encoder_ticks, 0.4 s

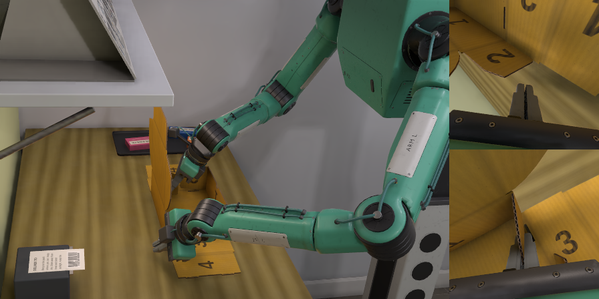R joints 17 26 -47 97 1 -76 66, 568 -190 26, 50 -16 -85, -30 -95 1, 2. L joints 36 35 -63 81 69 -32 37, 641 123 43, 40 -59 -70, -1 76 -65, 2. Torso joints 868. Base. Camera 822 1290 862, -24 -87 -42, -97 22 9
2244,2342,1511,3150,2057,1183,2800,2,2457,2446,1327,2966,2838,1680,2473,2,868,0,0,2048

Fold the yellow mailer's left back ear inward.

2232,2340,1507,3147,2026,1202,2824,4,2395,2439,1341,3074,2639,1658,2650,6,867,0,0,2048
